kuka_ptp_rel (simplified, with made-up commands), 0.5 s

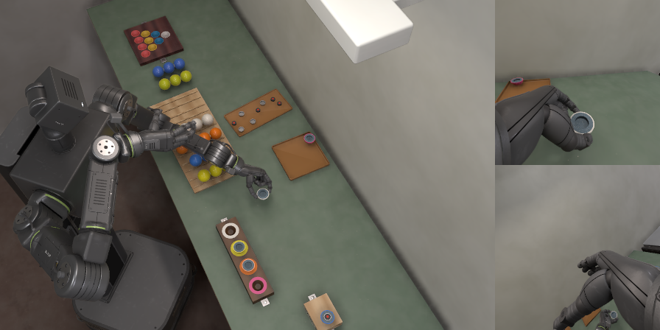R joints 118 29 -68 129 -116 62 -26, 346 112 585, 2 96 -28, 100 -3 -4, 81, tips 13 -10 103, 18 89 104, 3 90 105, -11 90 102, -24 88 86. L joints -2 28 -8 115 7 -55 84, 528 245 81, 50 -50 -71, -70 -71 1, 23, tips 12 -14 104, 12 -63 105, 5 -37 59, -8 -34 52, -18 -33 47. Torso joints 818. Base. Camera 844 -605 1729, -21 48 -85, 94 34 -3

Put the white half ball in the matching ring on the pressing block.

R: PTP_REL {A1 -0.01, A2 -0.03, A3 -0.02, A4 -0.06, A5 0.00, A6 -0.02, A7 -0.03}
L: PTP_REL {A1 -3.50, A2 -4.75, A3 -9.14, A4 6.29, A5 -5.37, A6 -0.34, A7 -3.16}
L: GRIP(8.0)
